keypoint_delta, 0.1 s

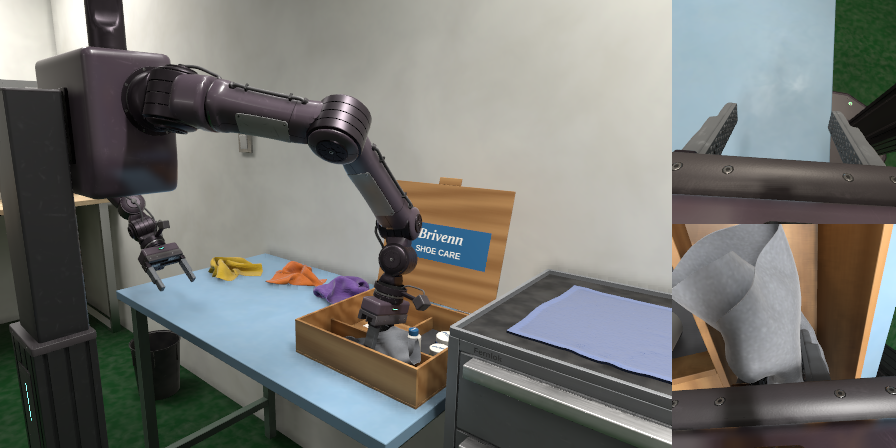R 77 481 932, -24 96 -12, -67 -26 -70, 26. L -458 446 1304, 60 64 -47, -62 0 -78, 90. Base. Camera 523, 0 21 98, 100 0 0

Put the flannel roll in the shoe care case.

R500501499517506518483492482 L500500500501500500501500500 B500500500
